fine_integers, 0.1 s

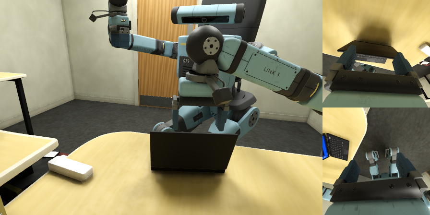R 576 18 377, 0 0 -100, 0 -100 0, 94. L 577 524 210, 0 0 -100, 84 -55 -1, 94. Camera 865 817 387, -50 -80 -33, -85 53 3
57618,1781,37719,-31416,-2,-1,9400,57690,52367,21021,-27582,-14953,50,9400

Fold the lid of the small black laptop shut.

57615,1781,37710,-31415,-8,-4,9400,57690,52367,19921,-27598,-14942,45,9400
